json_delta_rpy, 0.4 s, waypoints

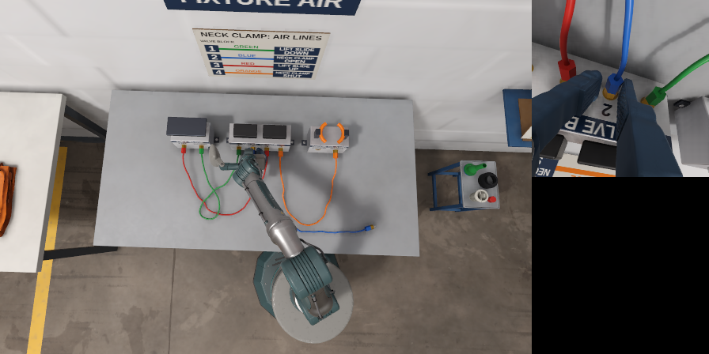R 645 50 61, 48 -16 -86, 32 95 0, 24. Base. Camera 332 99 1310, 16 -6 -99, -33 -95 0

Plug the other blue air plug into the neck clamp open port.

{"arm": {"position": {"x": -13.8, "y": 1.0, "z": 17.0}, "rotation": {"roll": -0.3, "pitch": 0.2, "yaw": -0.1}}, "base": {"forward": 0.1, "left": -0.5, "turn_left": 0.0}}
